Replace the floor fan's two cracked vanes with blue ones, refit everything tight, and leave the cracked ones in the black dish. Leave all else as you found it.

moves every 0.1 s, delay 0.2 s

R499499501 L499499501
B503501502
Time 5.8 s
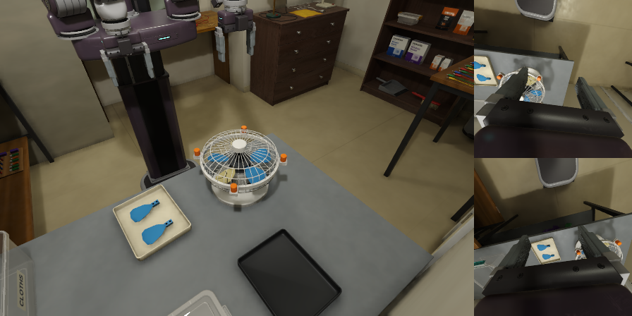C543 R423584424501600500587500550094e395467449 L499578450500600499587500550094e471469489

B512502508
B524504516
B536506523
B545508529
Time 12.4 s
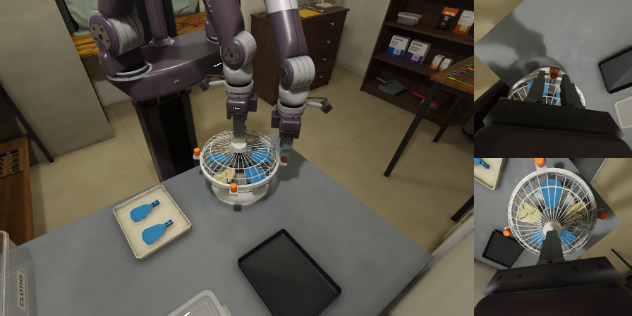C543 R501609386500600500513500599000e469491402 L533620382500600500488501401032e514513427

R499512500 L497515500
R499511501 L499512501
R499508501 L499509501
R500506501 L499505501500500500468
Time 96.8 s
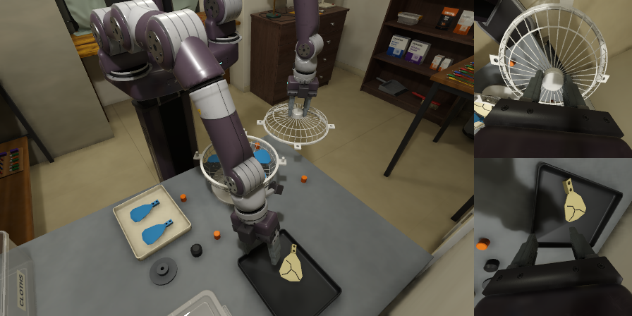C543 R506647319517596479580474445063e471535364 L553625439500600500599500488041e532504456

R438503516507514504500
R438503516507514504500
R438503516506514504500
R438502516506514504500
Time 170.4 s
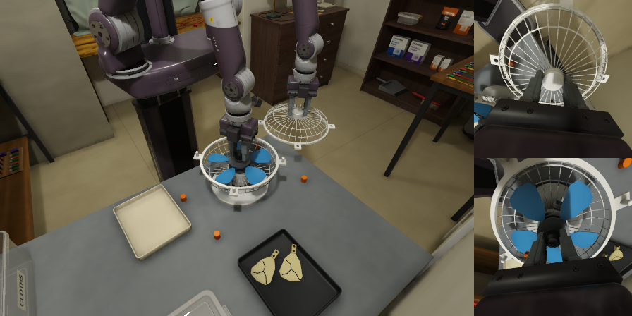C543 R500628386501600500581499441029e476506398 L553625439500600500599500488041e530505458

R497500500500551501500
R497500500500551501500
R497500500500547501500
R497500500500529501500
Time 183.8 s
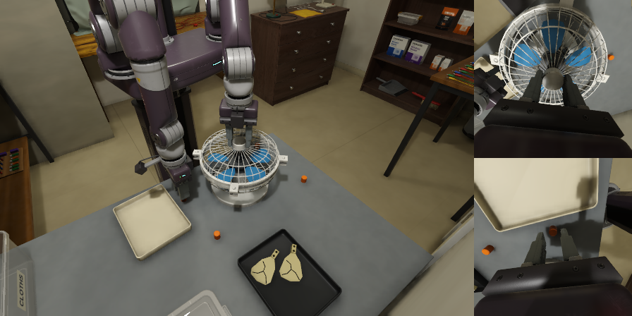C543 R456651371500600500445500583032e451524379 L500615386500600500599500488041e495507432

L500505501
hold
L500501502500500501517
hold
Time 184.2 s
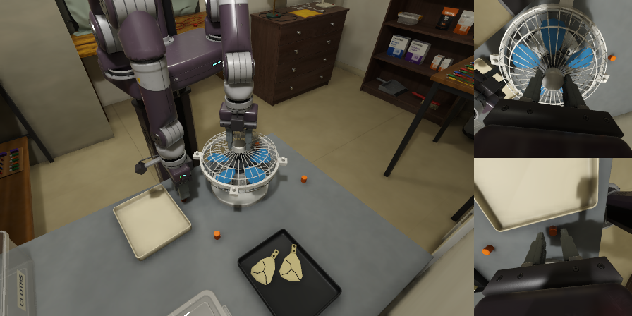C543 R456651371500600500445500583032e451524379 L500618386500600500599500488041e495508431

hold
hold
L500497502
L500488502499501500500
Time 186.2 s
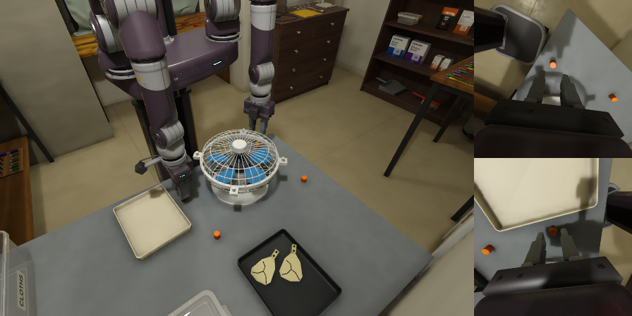C543 R456651371500600500445500583032e451524379 L518647433500600500583500445032e515520439

L499503501e490506518
Le489503519
Le490503519
Le490503518
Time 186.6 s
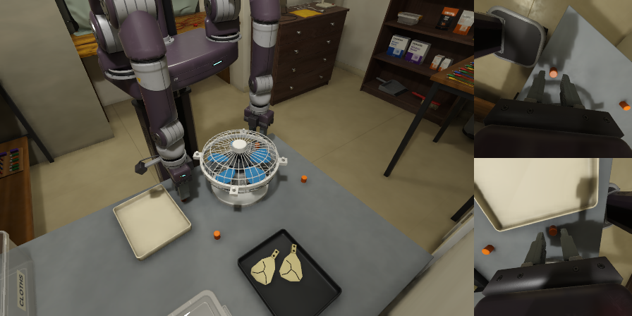C543 R456651371500600500445500583032e451524379 L518650433500600500583500444032e516523438

Le490503518
Le490503518
Le490503518
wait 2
R500507501 L501507501
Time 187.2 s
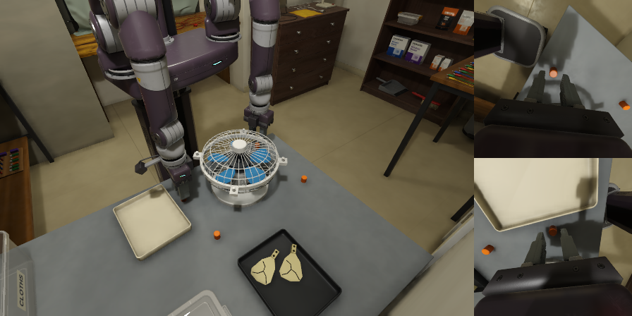C543 R456651371500600500445500583032e451524379 L518650433500600500583500444032e516523438

R500514501500501500500 L501514502
R499515502 L501515501
R500512501 L500512501
R500508501 L499509501
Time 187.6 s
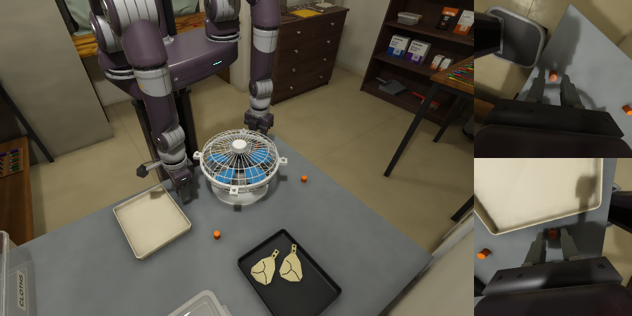C543 R456656371500600500446499584032e451529379 L518655433499600500583500444032e517528437

R499504501 L499506501
R499502501
R500500500499500500468 L500500501500500500468
hold
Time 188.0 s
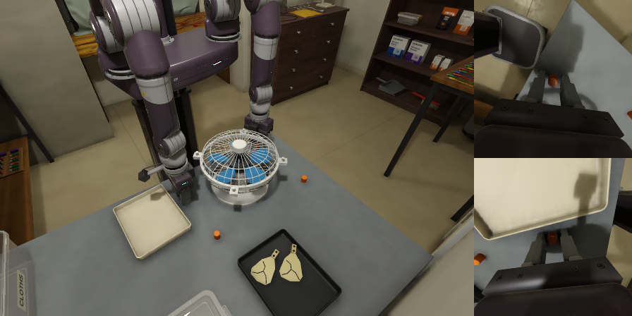C543 R456659371500600500446500584032e451532379 L518658433500600500583500444032e517531436

R500499501500500500500
hold
R500497501 L500497500
R500488501500502500500 L499489500500499500500
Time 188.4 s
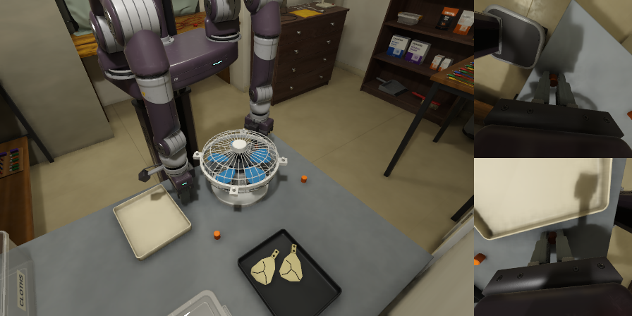C543 R456659371500600500446500584017e451532379 L518658433499600500583501444017e517531436

R500476502500506500500 L498477500500497500500
R501461506500513500500 L496463497500491500500
R504449510500520500500 L493452493500486500500
R507448516500523500500 L489451489500484500500
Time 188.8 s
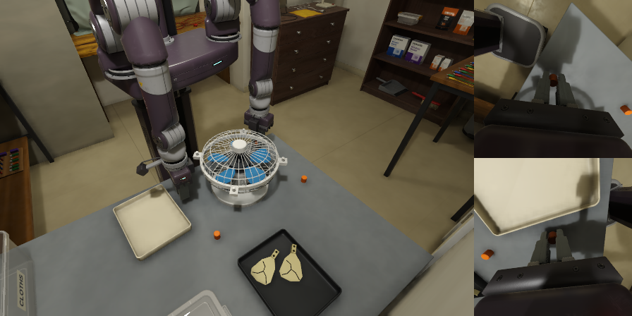C543 R456649371500600500455500589017e451522381 L518648432500600500586500449017e515522438

R510452520501523500500 L486455485500484500500
R511463520501519500500 L486463484500486500500
R510476519501514501500 L488474486501490501500
R510482517501512501500 L490481488501492500500
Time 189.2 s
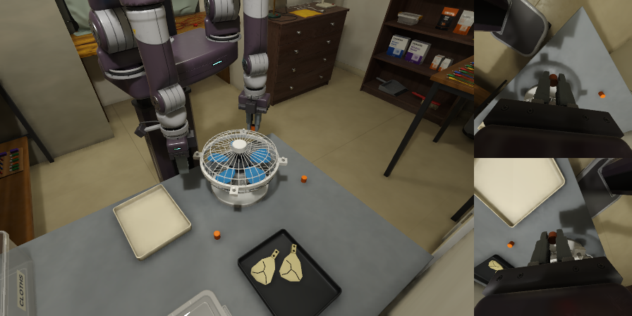C543 R461628378500600499486501599017e451502390 L512629426501600499596499470017e506504441

R510484517501511500500 L490483489500492500500
R509484518501511500500 L489482489499492501500
R510485518500511500500 L488483490500493501500
R510489517500509500500 L489485491500494500500
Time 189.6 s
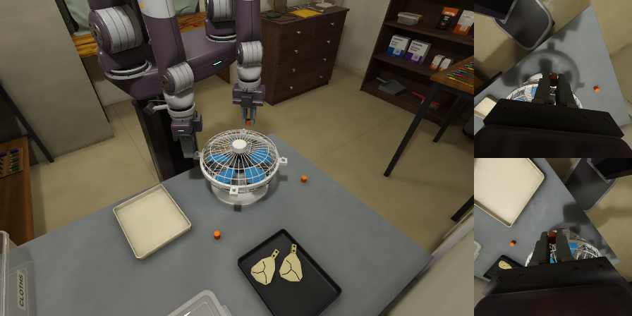C543 R465621385499600500504500600017e452496398 L507621421500600500598500483017e501498443

R506494511501505500500 L494491495
hold
Re504498498 L500500500
hold
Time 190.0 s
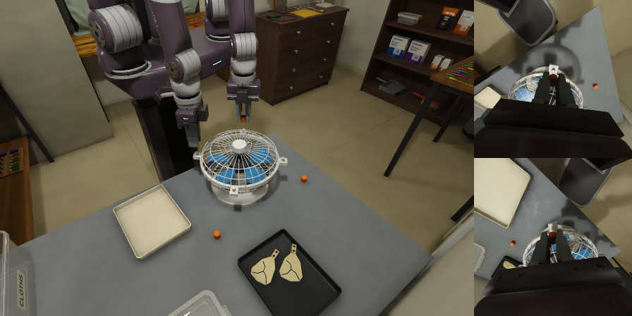C543 R468618390499600501512500599017e452494402 L504617418500600500599500488017e498495444

hold
hold
hold
hold
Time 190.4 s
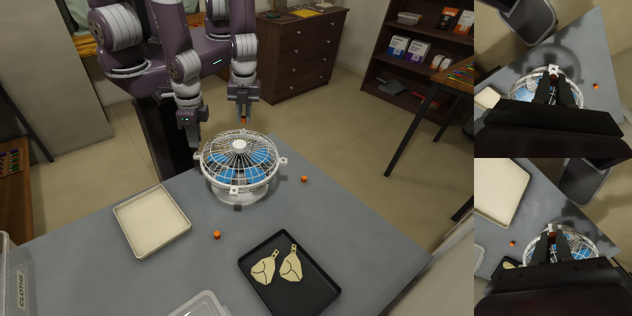C543 R468618389499600501512499599017e453493401 L504617418500600500599500488017e499495444

R500501501e496503504 L500501501e499503504
R500508502e501509501 L500509502
R501515502 L500515503
R501515501 L500514502
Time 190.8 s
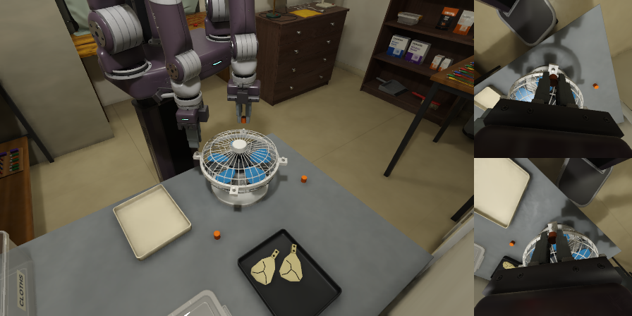C543 R468620390499600501512499599017e453495402 L504619418500600500599500488017e499497444

R500511501499500499500 L500511501
R500506501 L499507501
R499503501 L499503501
hold
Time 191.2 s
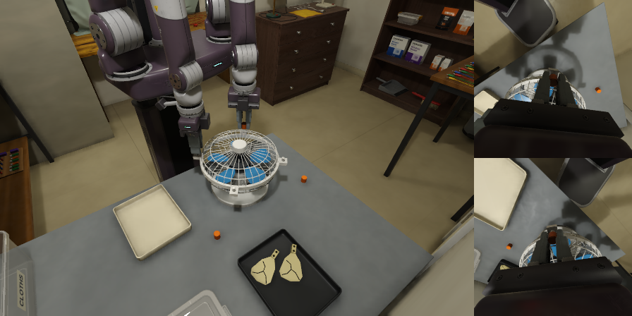C543 R469625390500600500512500599017e456499400 L505624418500600500599500488017e499501441

L500500502
R500500500 L499500501
hold
R500500501 L499500500
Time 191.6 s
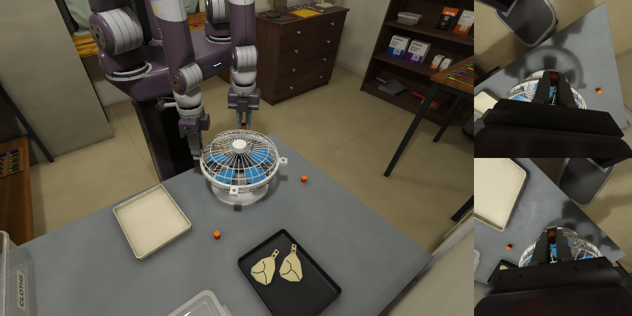C543 R469626390500600500512500599017e456500399 L504625419500600500599500488017e499502441

L500500500
R500500502
L501501501
R500502501 L500503502
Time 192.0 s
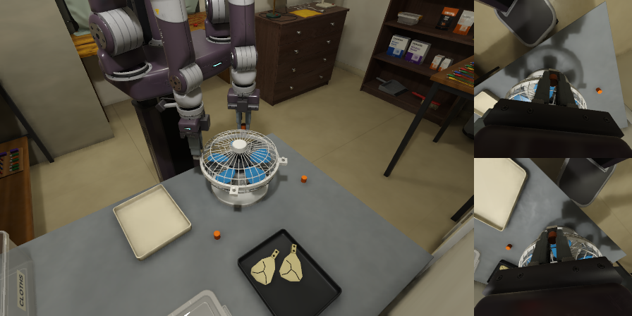C543 R469626390500600500512500599017e456500399 L504625418500600500599500488017e499502441

R500504501 L500504502
R500504501 L500505502
R500502501 L500502502
hold
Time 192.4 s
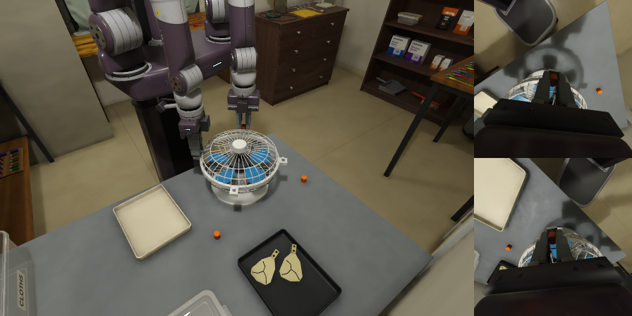C543 R469627390500600500512500599017e457501399 L504626418500600499599500488017e500503440

hold
R500502501 L500502502
R500505501 L500505502
R500506501 L500506502
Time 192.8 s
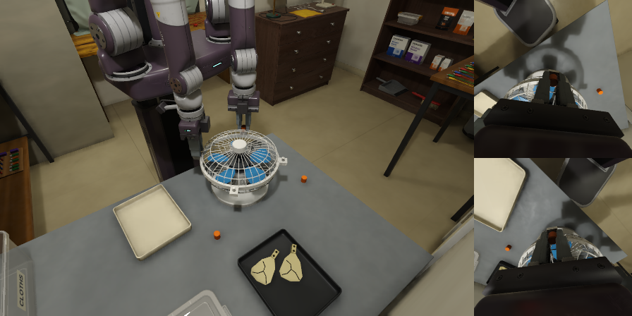C543 R469628390500600500512500599017e457502399 L504627418500600499599500488017e500503440

R500507501e501508499 L500507502e501504496
R500509501e500510500 L500509502e501505495
R500511501 L500511502
hold
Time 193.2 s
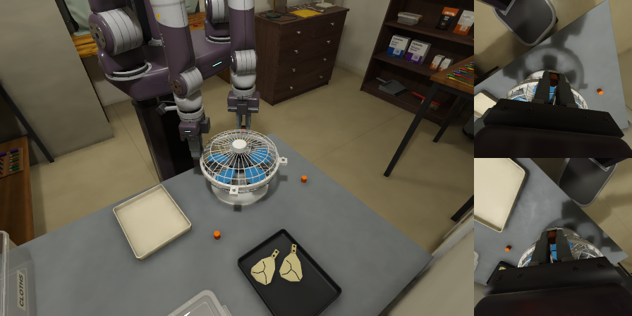C543 R468628390500600500512500599017e457503399 L504627418500600499599499488017e500504439

hold
hold
R500503501 L500503503
R500498501 L500498503
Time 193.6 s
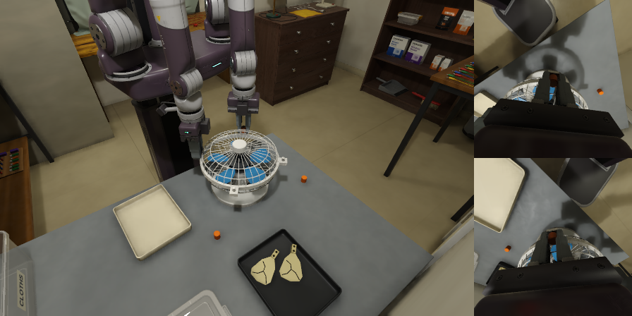C543 R468629390500600499512501599017e457503399 L504628418500600499599499488017e500504439

L500497503
R500497501
hold
hold
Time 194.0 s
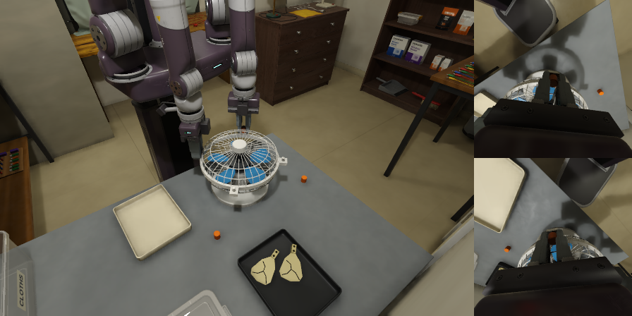C543 R469629390500600500512500599017e457503399 L505628418500600499599500488017e500504439

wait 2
R499499502 L499499502500500500500
hold
R500498501
hold
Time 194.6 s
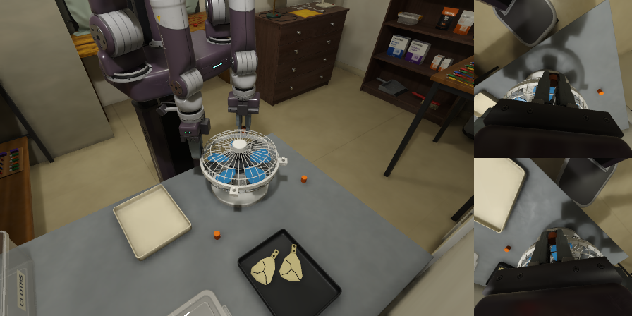C543 R468629390500600500512500599017e457503399 L504628418500600499599500488017e500504439

R500499501 L500499501
hold
hold
hold
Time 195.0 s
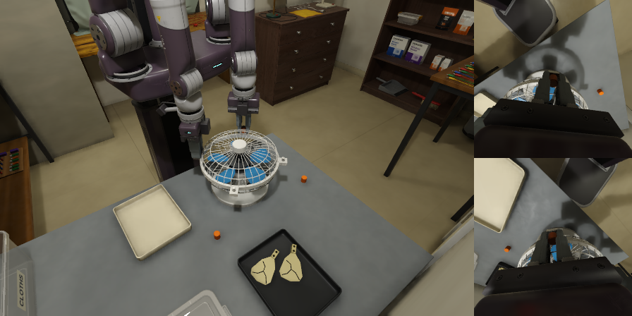C543 R468629390500600500512500599017e457503399 L504628418500600499599500488017e500504439

R500499501500500500515 L500499501500500500515
hold
hold
hold
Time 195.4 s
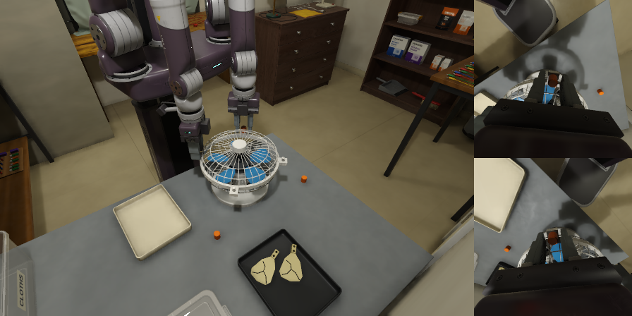C543 R469629390500600500512500599032e457503399 L505628418500600499599500488032e500504439

R499497501 L499497501500501500500
R499487502 L500488501500505500500
R500477499500499500500 L504478500501511500500
R503474491500495500500 L514474494501518500500
R506478480500490501500 L525478486500524500500
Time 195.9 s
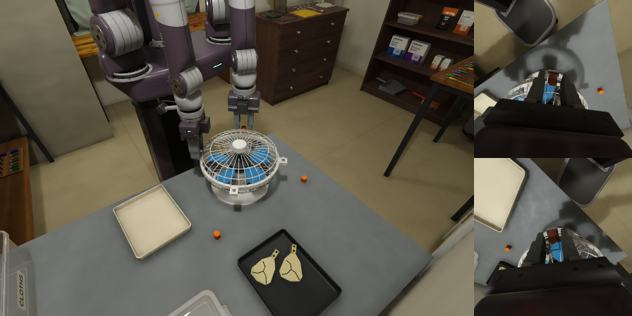C543 R469625390500600500512500599032e454498401 L505624418500600499598500482032e500500442

R512489464500484501500 L537490478500526500500
R516500451501478500500 L545503474500527500500
R518505446500476500500 L548512472500527500500
R517508445499475500500 L547516473500527500500
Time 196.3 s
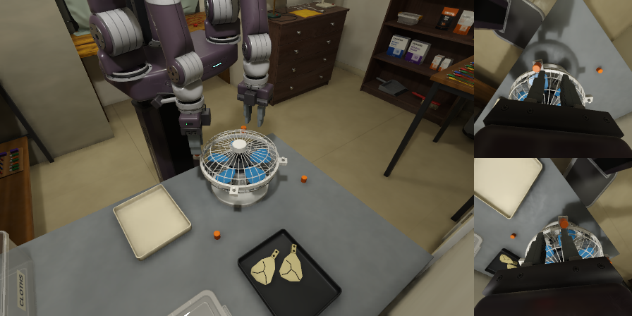C543 R472618378500600500492500600032e452497395 L518617411500600500585500448032e508500441

R516513447499475500500 L545519475500527500500
R515520450499475499500 L543523476499527499500
R513530457499475499500 L540529478499527499500
R511540465499476500500 L535536480499527499500
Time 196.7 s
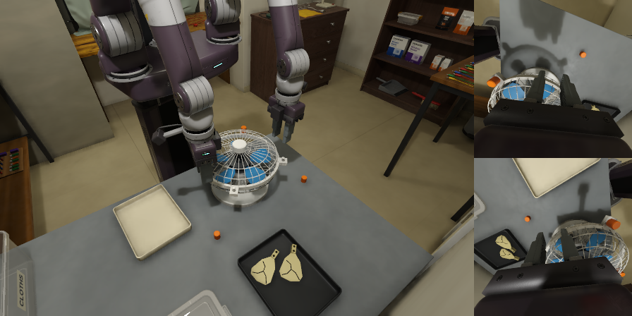C543 R479623353500600501456499590032e457508380 L538625398498600501557502418032e520514434

R508548475499476499500 L526543485499527499500
R505549485499477499500 L517544491499525499500
R502538494498483499500 L509535496498518499500
R500525499498490499500 L503524499498510499500
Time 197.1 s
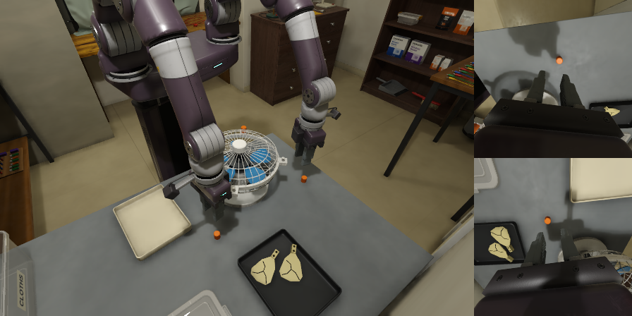C543 R483642339500600502426499567032e461528369 L552641389499600501519502402032e528535428

R499511501 L500511501499504499500
R500503501499499500500
L499500501
L499500501500500500500
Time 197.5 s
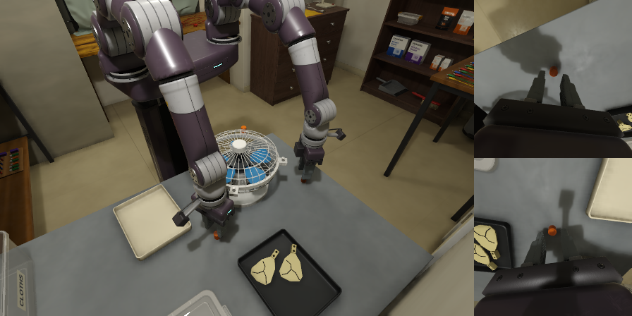C543 R483651338500600500418500557032e462533368 L554650389500600500505500400032e529541428

hold
hold
R499500502 L500501501
R500506501 L501507501
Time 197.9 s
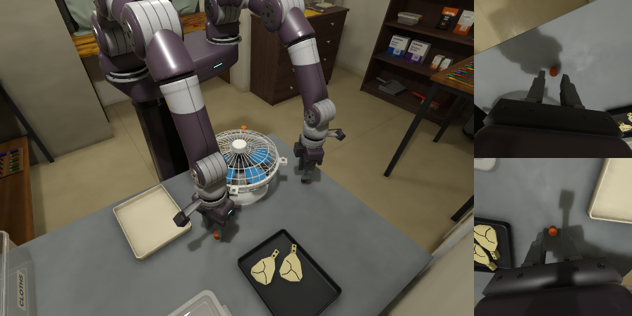C543 R483651338500600500418500557032e463534368 L554650389500600500505500400032e528541428

R501513500 L502513500
R501514500 L502515500
R500512501 L500513501
R499509502 L499508501
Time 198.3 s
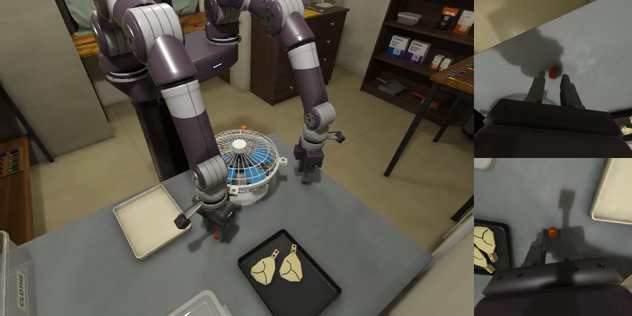C543 R484655338500600500418500557032e463538367 L554654388500600501505501400032e529546427

R499505501 L499504501
L500502501
R500499501500500499468 L500500501499500500468
R500499501 L500499501
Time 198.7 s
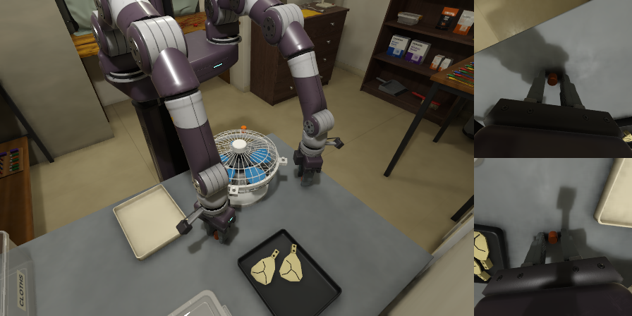C543 R484659338500600500418500557032e464541367 L554658388500600501505501400032e529549427

R500499501500500500500
hold
R500497501 L500497501
R500488501500498500500 L499488501500501500500
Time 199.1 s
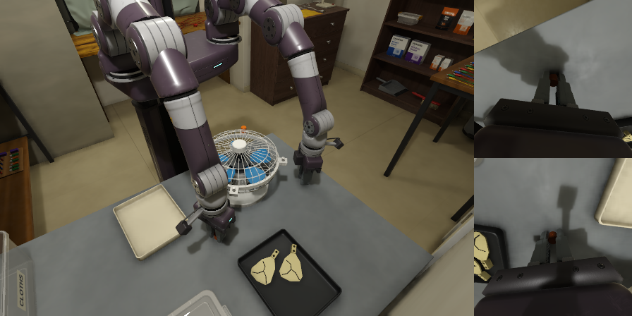C543 R484659338500600500418500557017e463541367 L554658388500600500505500400017e529549427

R500476502500496500500 L497477500
R501461505500491500500 L492462499500503500500
R504449508500486500500 L485451497501505500500
R508445513501484501500 L478448495501506500500
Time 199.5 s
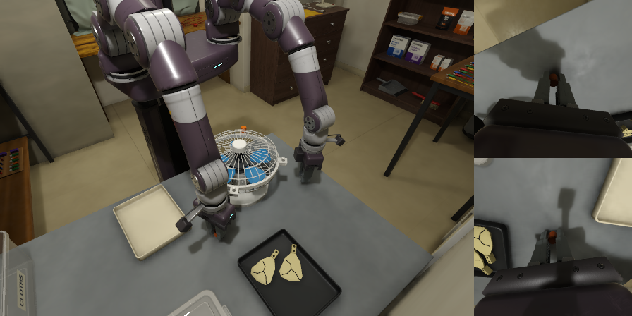C543 R484652338500600500415500553017e463531369 L553651388500600500504500400017e528539428

R512447518501483501500 L472450493501507501500
R517452525501482500500 L468454491501507501500
R520460529501482500500 L467459490500506501500
R518472526501486500500 L474468492500504501500
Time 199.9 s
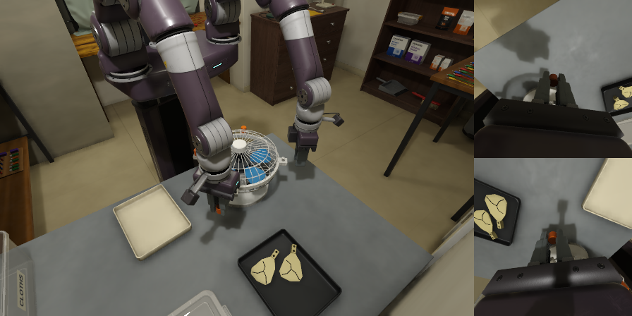C543 R489629344500600499405501530017e462513378 L543629385500600500494500400017e519521429

R514483519501492500500 L482479495500503501500
R508492510500496500500 L491490498
L497496500
hold
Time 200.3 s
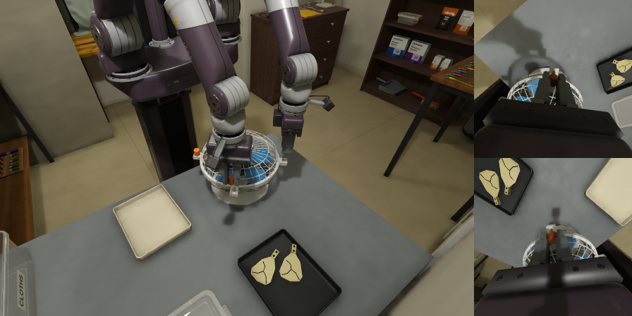C543 R496618353500600500401500513017e464507385 L533617382500600500488500401017e513513430

hold
hold
hold
R499508502 L499509501
R499517502 L499517501
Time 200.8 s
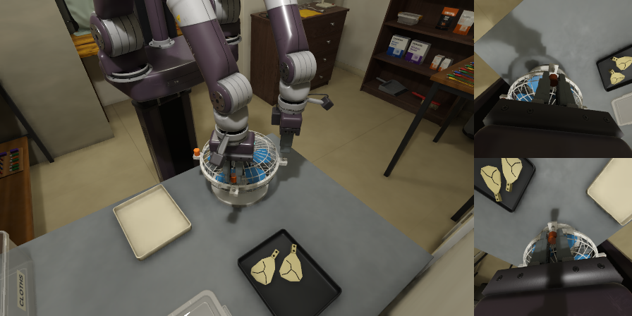C543 R496618353500600500401500513017e464507385 L533617382499600500488500401017e513513430

R500516501500500500500 L500516501
R500510501 L500511501
R499505501 L499506501
R499502501 L499502502
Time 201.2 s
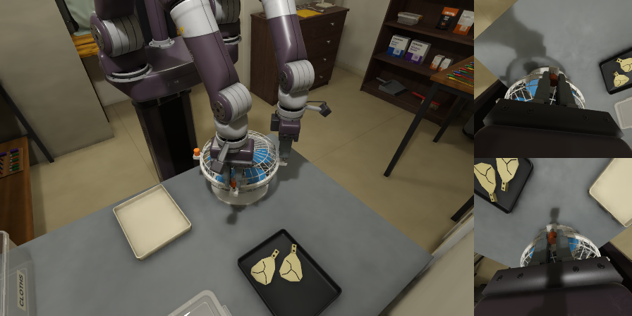C543 R496624353500600500401500513017e466511383 L533623382499600500488500401017e514518428

L500500501
R500500501
L500500501
R500500501
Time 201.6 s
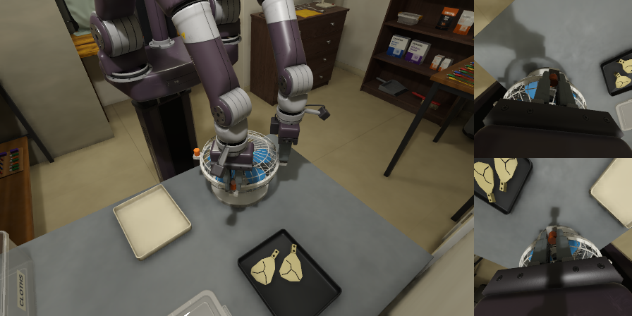C543 R496625353500600500401500513017e466512383 L533625382499600500488500401017e514518428

L499500502
R499500502 L498499501
L499499500
R499500501 L500500500
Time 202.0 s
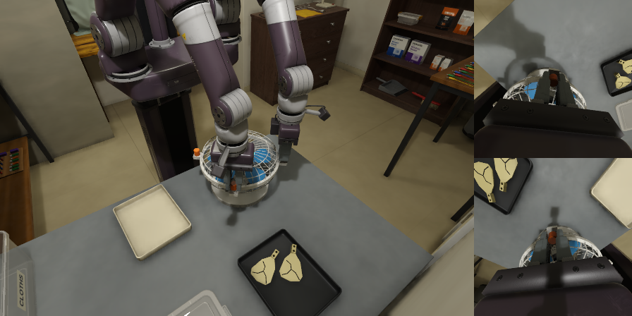C543 R496626353500600500401500513017e466512383 L533625382499600500488500401017e514518428

R499501501 L500502501
R500503501 L500504501
R500503501
L500501501
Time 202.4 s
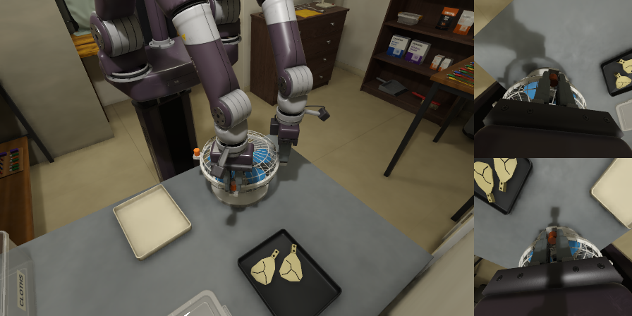C543 R496626353500600500401500513017e466513383 L533625382500600500488500401017e514519427

hold
hold
hold
R500502501 L500502501
R500505501 L500505501
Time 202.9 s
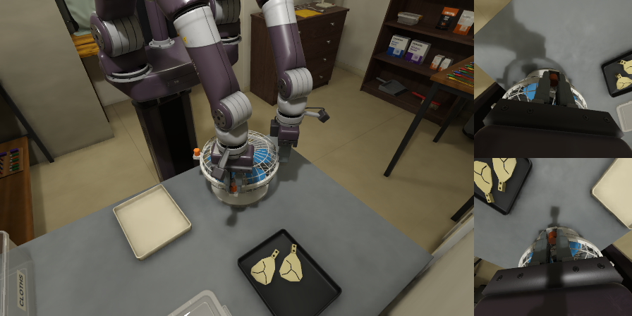C543 R496627353500600500401500513017e466513383 L533626382499600500488500401017e514519427

R500506501 L499507501
R499509501 L499509501
R499511501 L499511501501500500500
R499513501 L499513502
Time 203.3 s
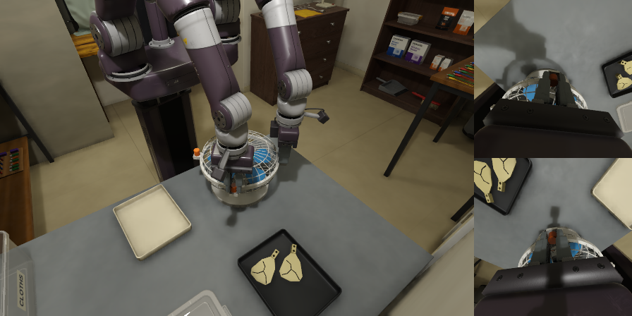C543 R496628353500600499401500513017e467514382 L533627382500600499488499401017e514521427

L500513501
L500513501
hold
hold
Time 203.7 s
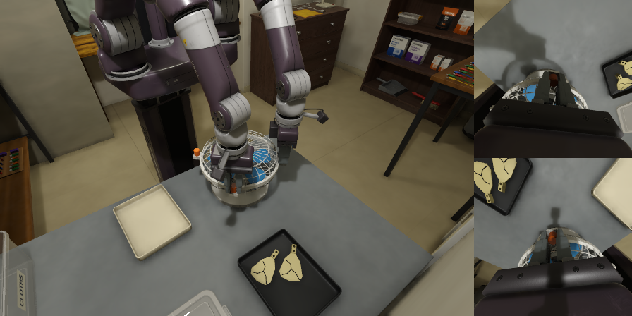C543 R496628353501600499401501513017e467515382 L533628382500600499488499401017e514522426

R499505501 L500505501
R499499501 L500499501
R499497501 L500497501
hold
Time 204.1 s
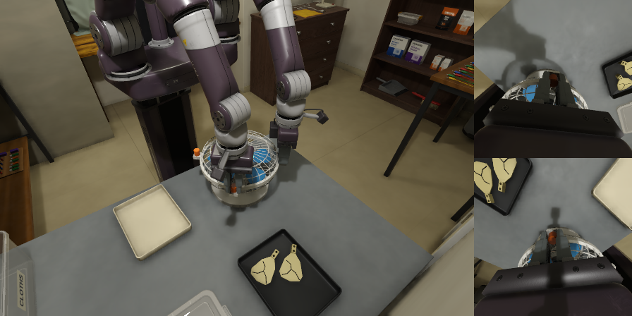C543 R496628353500600500401501513017e467514382 L533628382500600500488500401017e514521427

hold
R499498502 L499498502
hold
hold
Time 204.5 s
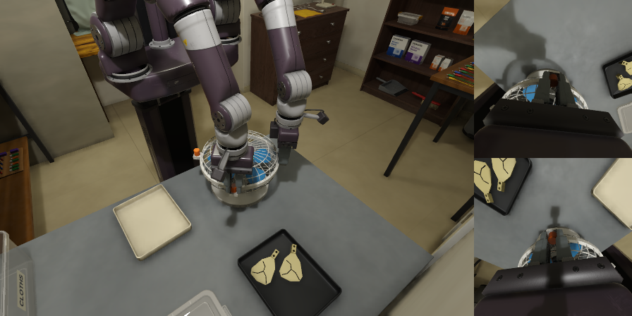C543 R496628353500600500401500513017e466514382 L533628382500600500488500401017e514520427

hold
R499499502500500500500 L499499502500500500500
hold
hold
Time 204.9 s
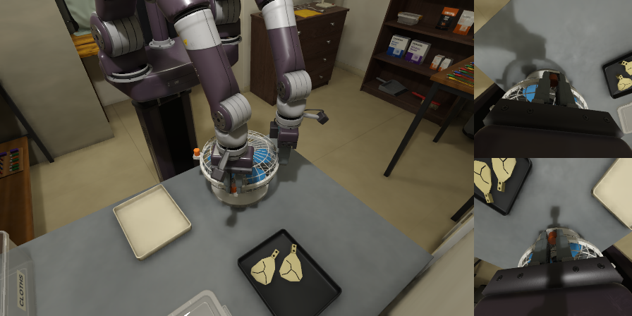C543 R496628353501600500401501513017e466513383 L533628382500600500488500401017e514520427

hold
R499499501500500500500 L499499501500500500500
hold
hold
hold
R499499501500500500515 L500499502500500500515
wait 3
